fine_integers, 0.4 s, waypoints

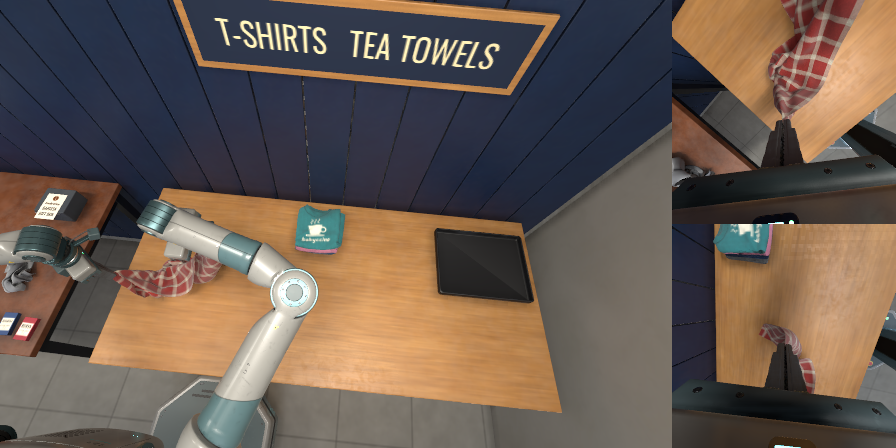R 610 -96 1104, 16 1 -99, -99 0 -16, 2. L 516 193 1038, 5 1 -100, -59 -81 -3, 2. Base. Camera 278 -496 1970, 47 2 -88, 10 -99 4
60987,-9565,110417,-21382,21315,-1649,191,51599,19339,103761,-29653,9688,-662,234,0,0,0

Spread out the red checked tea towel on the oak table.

61302,-12724,115249,-21222,21218,-1993,0,55257,18622,111247,-27611,13800,-1519,0,4,-15,0
